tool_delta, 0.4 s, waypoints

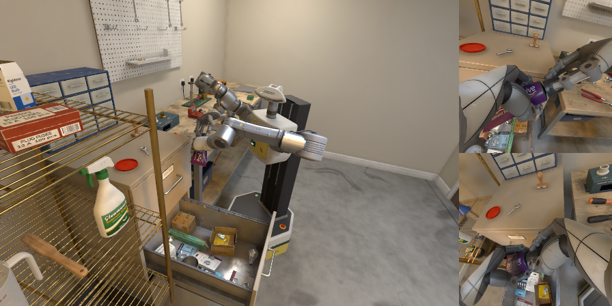R -100 479 1004, -4 66 -75, -87 35 35, 22, tips 15 31 134, 24 63 134, 7 75 135, -12 68 132. L -94 534 974, 6 72 69, 100 -3 -5, 15, tips 17 -37 131, 25 -72 134, 6 -65 131, -12 -74 130. Camera 1578, 3 49 87, 100 -6 0

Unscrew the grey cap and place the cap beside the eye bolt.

R495496501501498420485t498517495i500497499m499493498r501495498 L502499496500500500485t495469486i498522493m500502499r500503500
